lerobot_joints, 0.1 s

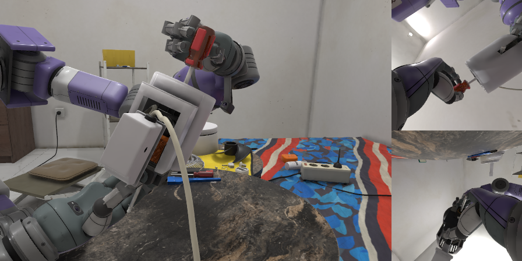R joints 83 1 -26 68 -52 53 -48, 701 108 242, 55 46 70, -41 88 -26, 75, tips 23 4 124, 21 95 125, 4 94 125, -13 93 122. L joints 111 35 -24 59 -40 77 39, 731 175 399, 69 -72 4, 68 64 -34, 19, tips 15 -29 124, 24 -63 125, 6 -63 124, -10 -43 55. Torso joints 52. Camera 960 -124 375, -60 77 -23, 79 62 2
{"right_j1.pos": 83.2, "right_j2.pos": 1.1, "right_j3.pos": -26.2, "right_j4.pos": 68.0, "right_j5.pos": -52.0, "right_j6.pos": 52.7, "right_j7.pos": -48.2, "right_grip.pos": 79, "right_thumb_x.pos": 23.2, "right_thumb_y.pos": 4.4, "right_thumb_z.pos": 124.3, "right_index_x.pos": 20.8, "right_index_y.pos": 95.2, "right_index_z.pos": 125.5, "right_middle_x.pos": 4.0, "right_middle_y.pos": 94.3, "right_middle_z.pos": 125.2, "right_ring_x.pos": -12.8, "right_ring_y.pos": 93.0, "right_ring_z.pos": 121.6, "left_j1.pos": 111.1, "left_j2.pos": 35.1, "left_j3.pos": -23.6, "left_j4.pos": 59.0, "left_j5.pos": -39.7, "left_j6.pos": 77.5, "left_j7.pos": 38.7, "left_grip.pos": 20, "left_thumb_x.pos": 15.0, "left_thumb_y.pos": -29.4, "left_thumb_z.pos": 123.8, "left_index_x.pos": 23.7, "left_index_y.pos": -63.5, "left_index_z.pos": 125.0, "left_middle_x.pos": 6.0, "left_middle_y.pos": -63.5, "left_middle_z.pos": 124.3, "left_ring_x.pos": -10.1, "left_ring_y.pos": -43.1, "left_ring_z.pos": 55.3, "t1.pos": 52.3}

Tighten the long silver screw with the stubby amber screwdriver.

{"right_j1.pos": 83.2, "right_j2.pos": 1.1, "right_j3.pos": -26.3, "right_j4.pos": 68.2, "right_j5.pos": -52.0, "right_j6.pos": 52.5, "right_j7.pos": -48.1, "right_grip.pos": 63, "right_thumb_x.pos": 20.0, "right_thumb_y.pos": 63.5, "right_thumb_z.pos": 106.3, "right_index_x.pos": 20.6, "right_index_y.pos": 56.7, "right_index_z.pos": 122.4, "right_middle_x.pos": 5.0, "right_middle_y.pos": 74.4, "right_middle_z.pos": 123.1, "right_ring_x.pos": -12.0, "right_ring_y.pos": 84.5, "right_ring_z.pos": 122.0, "left_j1.pos": 109.7, "left_j2.pos": 37.4, "left_j3.pos": -24.1, "left_j4.pos": 64.9, "left_j5.pos": -41.2, "left_j6.pos": 71.5, "left_j7.pos": 42.5, "left_grip.pos": 4, "left_thumb_x.pos": 18.2, "left_thumb_y.pos": -44.6, "left_thumb_z.pos": 119.6, "left_index_x.pos": 22.3, "left_index_y.pos": -54.3, "left_index_z.pos": 122.1, "left_middle_x.pos": 5.6, "left_middle_y.pos": -58.7, "left_middle_z.pos": 122.3, "left_ring_x.pos": -10.1, "left_ring_y.pos": -43.1, "left_ring_z.pos": 55.2, "t1.pos": 52.4}
